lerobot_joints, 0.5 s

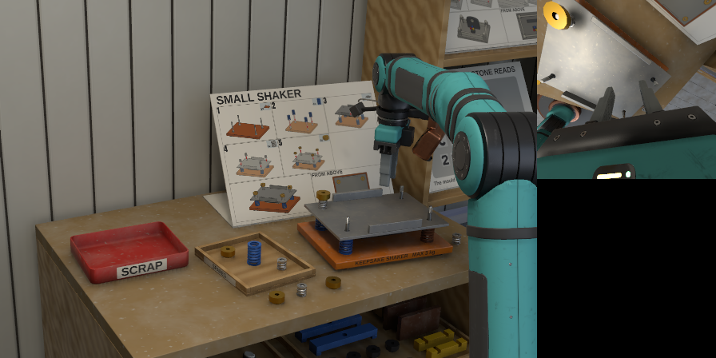R joints 38 14 83 0 83 119, 652 -450 138, 0 -1 -100, 40 -92 0, 43. Camera -315 905 762, 65 -67 -36, -71 -71 3
{"j1.pos": 38.0, "j2.pos": 14.0, "j3.pos": 82.8, "j4.pos": 0.1, "j5.pos": 82.9, "j6.pos": 118.6, "grip.pos": 39}

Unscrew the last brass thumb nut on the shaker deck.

{"j1.pos": 27.7, "j2.pos": 14.8, "j3.pos": 82.4, "j4.pos": 0.4, "j5.pos": 82.4, "j6.pos": 164.5, "grip.pos": 39}
